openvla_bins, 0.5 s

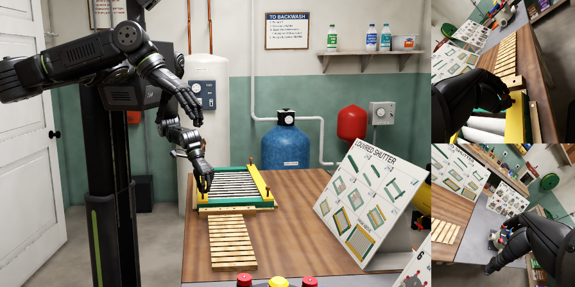R -82 -51 826, 2 98 22, 94 5 -32, 81, tips 13 -10 103, 18 89 104, 3 90 105, -11 90 102, -24 88 86. L -49 170 1368, 4 98 18, -55 -13 83, 11, tips 13 -28 105, 20 -50 105, 5 -52 105, -9 -36 47, -18 -35 43. Base. Camera 539, -2 -98 -21

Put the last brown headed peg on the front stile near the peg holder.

128 128 128 128 128 128 255 128 128 128 128 128 128 128 128 128 128 128 128 128 128 128 128 128 127 128 128 128 0 128 126 127 128 129 128 128 129 127 128 128 128 128 128 128 128 128 128
